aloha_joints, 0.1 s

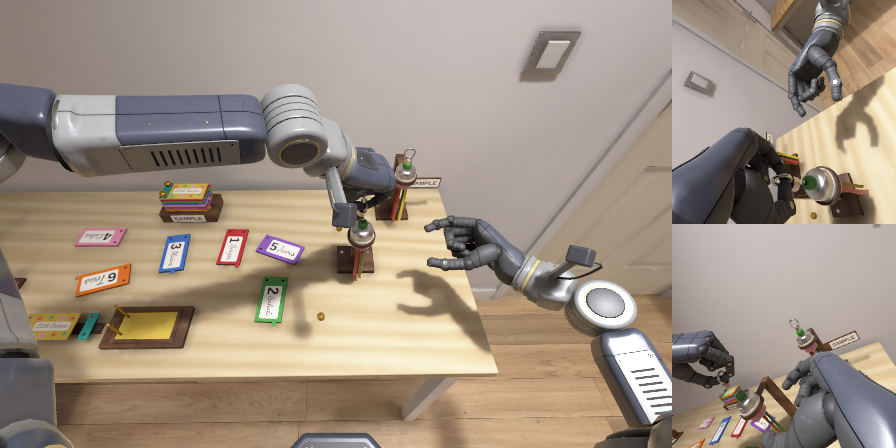R joints 106 43 -101 110 110 -43 9, 436 -170 221, 12 96 -26, 99 -10 7, 35, tips 15 12 125, 15 81 125, 6 43 74, -10 40 66, -21 39 60. L joints 22 108 -96 96 89 -46 6, 487 -47 262, 24 8 -97, -34 94 0, 0, tips 17 -38 107, 19 -50 108, 7 -45 63, -10 -43 56, -22 -42 51. Torso joints 558. Base. Head 0 49. Camera 111 1 655, 65 0 -76, 0 -100 0
[0.383, 1.889, -1.682, 1.682, 1.551, -0.798, 0.105, 0.00, 0.017, -0.038, 0.107, 0.019, -0.050, 0.108, 0.007, -0.045, 0.063, -0.010, -0.043, 0.056, -0.022, -0.042, 0.051, 1.846, 0.748, -1.764, 1.920, 1.916, -0.750, 0.157, 0.36, 0.015, 0.012, 0.125, 0.015, 0.081, 0.125, 0.006, 0.043, 0.074, -0.010, 0.040, 0.066, -0.021, 0.039, 0.060, 0.558, 0.000, 0.000, 0.000, 0.000, 0.861]

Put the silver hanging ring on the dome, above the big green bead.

[0.386, 1.885, -1.686, 1.684, 1.546, -0.793, 0.099, 0.00, 0.020, -0.055, 0.095, 0.022, -0.036, 0.097, 0.007, -0.045, 0.063, -0.010, -0.043, 0.056, -0.022, -0.042, 0.051, 1.866, 0.758, -2.049, 1.951, 2.116, -0.356, -0.005, 0.40, 0.015, 0.010, 0.124, 0.015, 0.083, 0.125, 0.006, 0.043, 0.074, -0.010, 0.041, 0.066, -0.021, 0.039, 0.060, 0.558, 0.000, 0.000, 0.000, 0.001, 0.862]
